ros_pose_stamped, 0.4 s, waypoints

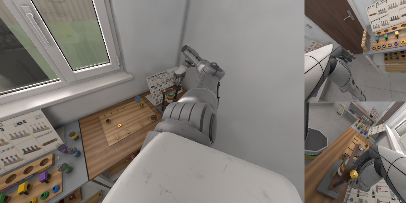R 177 -836 278, 1 0 -100, 56 83 0, 23, tips 15 29 134, 26 68 136, 6 67 135, -11 43 71. L 452 509 373, 0 0 -100, -100 0 0, 104, tips 9 10 133, 25 -112 135, 6 -113 135, -11 -113 131. Base. Head -66 44. Camera 86 -77 774, 29 -66 -70, -91 -40 0
right_pose: {position: {x: 0.1773, y: -0.8365, z: 0.2780}, orientation: {x: 0.293, y: 0.956, z: 0.001, w: 0.003}}
right_gripper: {position: 0.0227}
right_thumb: {thumb_x: 0.0150, thumb_y: 0.0286, thumb_z: 0.1342}
right_index: {index_x: 0.0262, index_y: 0.0677, index_z: 0.1361}
right_middle: {middle_x: 0.0063, middle_y: 0.0674, middle_z: 0.1351}
right_ring: {ring_x: -0.0109, ring_y: 0.0432, ring_z: 0.0712}
left_pose: {position: {x: 0.4520, y: 0.5093, z: 0.3726}, orientation: {x: -0.707, y: 0.708, z: 0.001, w: 0.001}}
left_gripper: {position: 0.1037}
left_thumb: {thumb_x: 0.0088, thumb_y: 0.0100, thumb_z: 0.1331}
left_index: {index_x: 0.0249, index_y: -0.1124, index_z: 0.1349}
left_middle: {middle_x: 0.0065, middle_y: -0.1126, middle_z: 0.1353}
left_ring: {ring_x: -0.0113, ring_y: -0.1133, ring_z: 0.1313}
base: {forward: 0.0000, left: 0.0000, turn_left: 0.000}
head: {pan: -1.154, tilt: 0.769}

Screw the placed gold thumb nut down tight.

right_pose: {position: {x: 0.1760, y: -0.8359, z: 0.2774}, orientation: {x: 0.564, y: 0.826, z: 0.000, w: -0.001}}
right_gripper: {position: 0.0060}
right_thumb: {thumb_x: 0.0158, thumb_y: 0.0377, thumb_z: 0.1322}
right_index: {index_x: 0.0249, index_y: 0.0614, index_z: 0.1337}
right_middle: {middle_x: 0.0064, middle_y: 0.0641, middle_z: 0.1335}
right_ring: {ring_x: -0.0109, ring_y: 0.0442, ring_z: 0.0692}
left_pose: {position: {x: 0.4509, y: 0.5093, z: 0.3728}, orientation: {x: -0.707, y: 0.708, z: 0.000, w: 0.001}}
base: {forward: -0.0001, left: 0.0001, turn_left: 0.000}
